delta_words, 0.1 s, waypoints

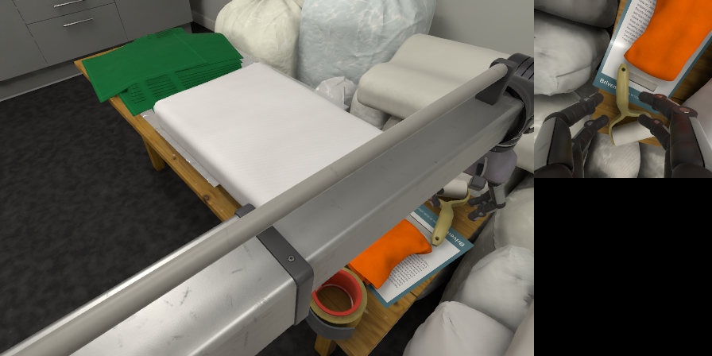R 346 484 399, 0 100 1, -86 0 51, 48, tips 18 -34 147, 18 30 147, -18 30 146, -18 -29 147. Camera 564, -2 72 70, 100 3 0

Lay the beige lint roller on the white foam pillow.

R right 0 cw 1 close 7t500504499i500494499m500494499r500506499
